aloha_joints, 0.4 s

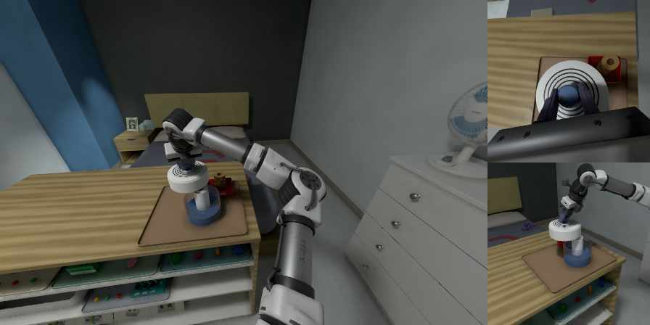R joints 16 101 -69 96 -100 88 47, 751 334 232, 43 29 -85, 56 -83 0, 36. Torso joints 558. Camera 259 17 555, 85 16 -50, 18 -98 0
[0.273, 1.757, -1.208, 1.673, -1.750, 1.540, 0.821, 0.33, 0.558]

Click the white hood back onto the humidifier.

[0.427, 1.722, -1.193, 1.876, -1.746, 1.557, 0.902, 0.00, 0.559]
